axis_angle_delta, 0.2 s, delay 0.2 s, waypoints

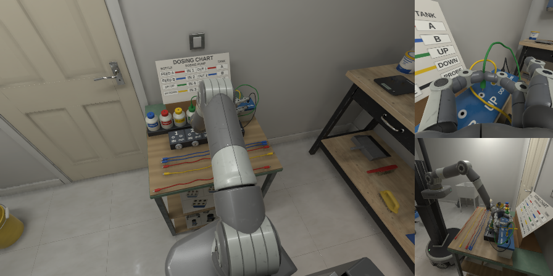R 745 -417 941, 40 -91 -5, -91 -40 0, 0, tips 0 -12 159, 30 94 176, 0 9 162, -30 93 177. Base. Head -28 50. Camera 8 121 1665, 57 -30 -77, -46 -89 0

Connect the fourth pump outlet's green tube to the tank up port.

position: 0.1 0.0 -0.3; rotation: 1.00 0.05 0.07 0.5; thumb: 0.0 0.9 -0.6; index: 0.0 0.0 0.0; middle: 0.0 -1.4 -0.9; ring: 0.0 0.0 0.0
base: 0.0 0.0 0.0
head: 0.3 0.0
